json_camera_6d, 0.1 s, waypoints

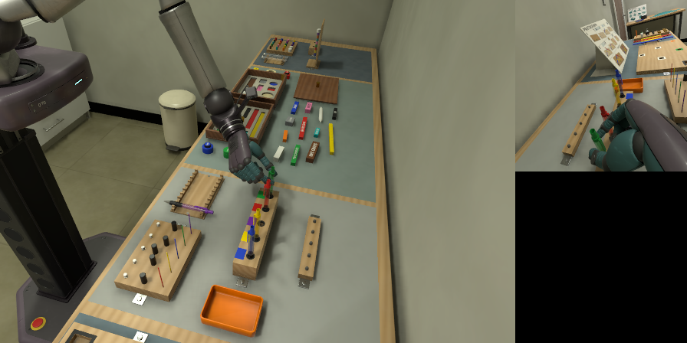R 33 12 818, 73 63 27, -25 61 -75, 8, tips 15 31 124, 15 63 126, 6 44 71, -10 40 65, -22 39 59. Base. Camera 649, 5 -76 -64
{"arm": {"position": [0.033, 0.012, 0.818], "rotation": [0.638, -0.481, -0.602, -0.248, 0.611, -0.752], "gripper": 0.008, "thumb": [0.015, 0.031, 0.124], "index": [0.015, 0.063, 0.126], "middle": [0.006, 0.044, 0.071], "ring": [-0.010, 0.040, 0.065], "little": [-0.022, 0.039, 0.059]}, "base": [0.000, 0.000, 0.000]}

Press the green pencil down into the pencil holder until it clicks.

{"arm": {"position": [0.033, -0.002, 0.806], "rotation": [0.772, -0.372, -0.515, -0.220, 0.604, -0.766], "gripper": 0.008, "thumb": [0.015, 0.031, 0.124], "index": [0.016, 0.063, 0.126], "middle": [0.006, 0.044, 0.072], "ring": [-0.010, 0.040, 0.066], "little": [-0.021, 0.039, 0.059]}, "base": [0.000, -0.001, 0.000]}
